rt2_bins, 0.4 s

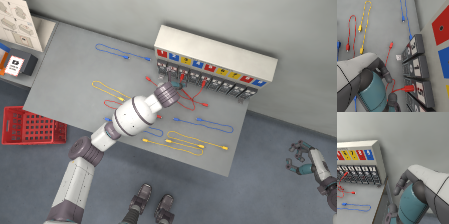R 652 -404 263, -8 59 -80, 100 5 -7, 13, tips 24 34 133, 26 82 135, 9 54 93. L 766 154 141, 57 -45 -69, 24 -71 67, 16, tips 23 -32 133, 26 -83 135, 9 -54 87. Base. Camera 463 57 1286, 14 7 -99, 43 -90 -1

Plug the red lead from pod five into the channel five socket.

0 128 128 128 128 128 128 226 128 128 128 128 128 128 128 128 128 84 118 132 158 131 81 226 128 127 128 128 129 128 127 127 130 128 128 128
